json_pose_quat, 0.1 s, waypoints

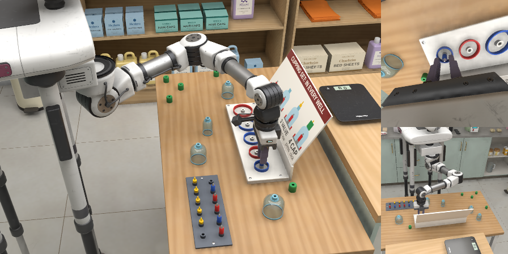R 684 -260 60, 0 0 -100, 22 98 0, 22. Base. Camera 163 -1193 991, 24 76 -61, 95 -31 -2
{"arm": {"position": [0.684, -0.260, 0.060], "rotation": [0.001, 0.110, 0.994, -0.002], "gripper": 0.022}, "base": [0.000, 0.000, 0.000]}

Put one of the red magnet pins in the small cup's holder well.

{"arm": {"position": [0.654, -0.273, 0.116], "rotation": [0.001, 0.110, 0.994, -0.004], "gripper": 0.026}}
